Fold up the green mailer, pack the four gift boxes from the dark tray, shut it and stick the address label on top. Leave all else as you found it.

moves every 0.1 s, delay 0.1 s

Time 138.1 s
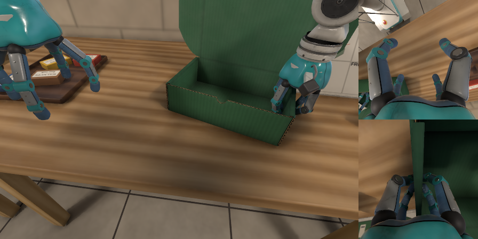C542 R560566324500600500472500596016t500486623i515500624m500515623r486500623e605494272 L446541308500600500401500488106t500560623i559500624m500440623r441500624e379491285 E507542

R500479499t500482499i518500499m500518500r481500500 L464486517500533499500
R500462499t500482500i520500499m500520500r479500500 L466487515500530500500
R499455499i514500500m500513500r486500501 L479491509500519500500
R498453497500502500500t500495500i506500500m500506500
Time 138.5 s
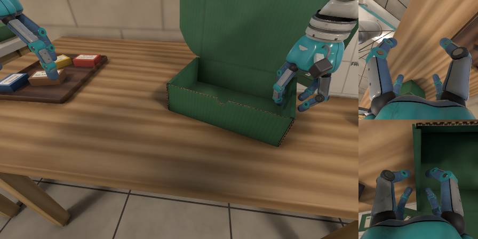C542 R560555324501600500472500596050t500468623i531500623m500532623r469500622e607490272 L432536315500600500405500533107t500560623i560500623m500439623r440500623e370482278 E507542

R492450491500508501500r499500501
R486446484500514501500e505475501
R483444480500516500500e503472502
R482443479500517500500
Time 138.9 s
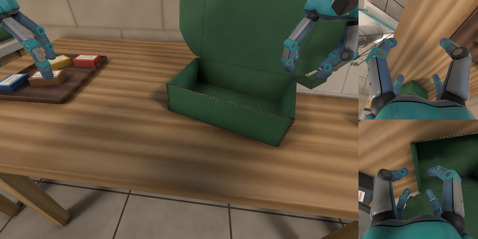C542 R556533319500600501486499599055t500466623i534500623m500535623r466500623e610480272 L431536316501600500406501535107t500560623i560500623m500439623r440500623e369481278 E507542

R482444479499518500500
R482444480499518500500
R482444479500518500500
R482444479500517500500e492460502
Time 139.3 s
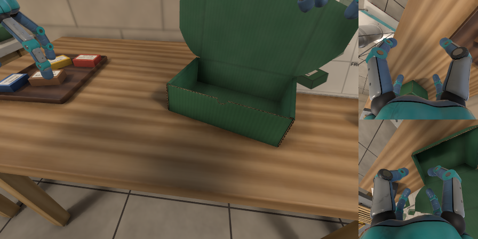C542 R548509311500600500513499599055t500466623i534500623m500535623r466500623e609468274 L431536316501600499406501535107t500560623i560500623m500439623r440500623e369481278 E507542

R482444479500517501500e490454500
R483447481500517501500e489457498
R489467487499511500500e492473498
hold
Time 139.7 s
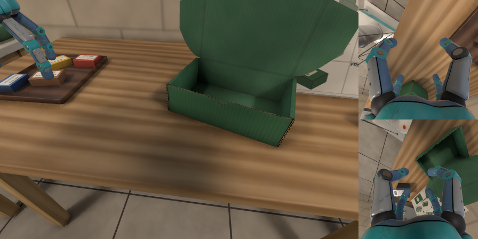C542 R540487303500600501537499593055t500466623i534500623m500535623r466500623e605451274 L431536316501600500406501535107t500560623i560500623m500439623r440500623e369481278 E507542

hold
hold
R500498499 B501500501
B505500508
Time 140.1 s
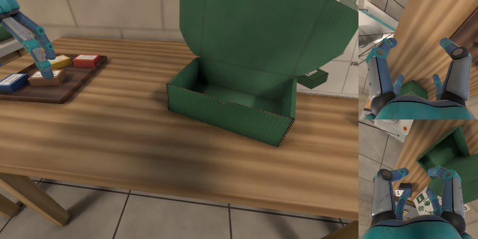C542 R540486302500600500538500593055t500466623i534500623m500535623r466500623e604448274 L431536316501600500406501535107t500560623i560500623m500439623r440500623e369481278 E507542

B512500522
R499500501 L499500500 B521501540
L498500500 B529502554
B535504563
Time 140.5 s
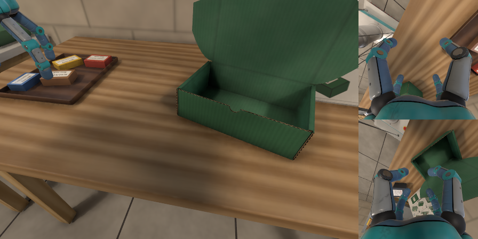C542 R540486302500600500538500593055t500466623i534500623m500535623r466500623e605448270 L431536316500600500406500535107t500560623i560500623m500439623r440500623e370481279 E507542

R500499501 B538505566
L499499499 B540508561
B540510551
L500499500 B536511540
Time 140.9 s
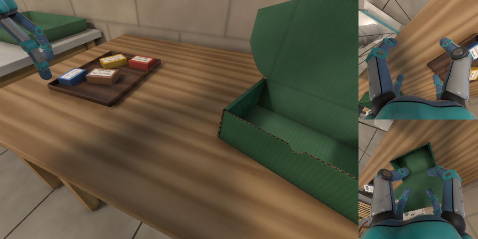C542 R540486302500600500538500593055t500466623i534500623m500535623r466500623e605448269 L431536315501600500406501535107t500560623i560500623m500439623r440500623e370481278 E507542

B530513529
L501498498 B523514515
R500498497 L501498499 B515516500
hold
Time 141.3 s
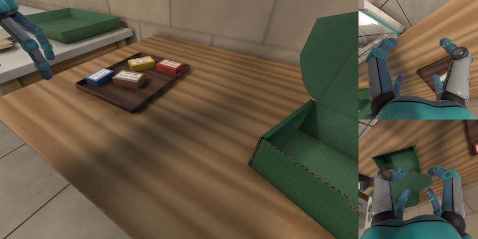C543 R540486302500600500538500593055t500466623i534500623m500535623r466500623e604448272 L431536315501600499406501535107t500560623i560500623m500439623r440500623e369481277 E507542

B503517479
B501516479
B500515475
B499514466
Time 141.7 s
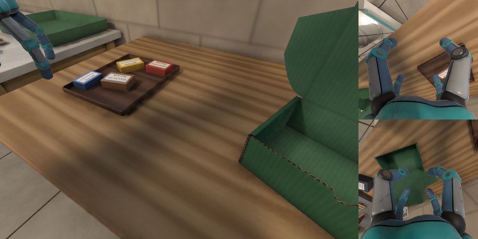C542 R540486302500600500538500593055t500466623i534500623m500535623r466500623e604448275 L431536316501600500406501535107t500560623i560500623m500439623r440500623e368481276 E507542

L501499500 B498513458
R501499499 B497511452
L500499500 B497510443
B497508436
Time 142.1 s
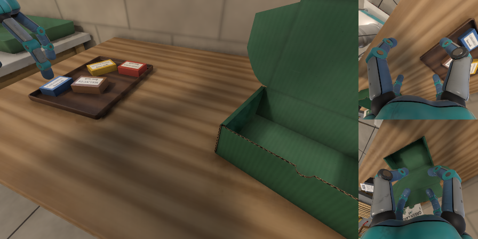C542 R540486302500600500538500593055t500466623i534500623m500535623r466500623e603448277 L431536316501600500406501535107t500560623i560500623m500439623r440500623e368481275 E507542

R501499500 L501498500 B496506429
L501499500 B495504424
L501499500501501500500 B495502422
B496499422
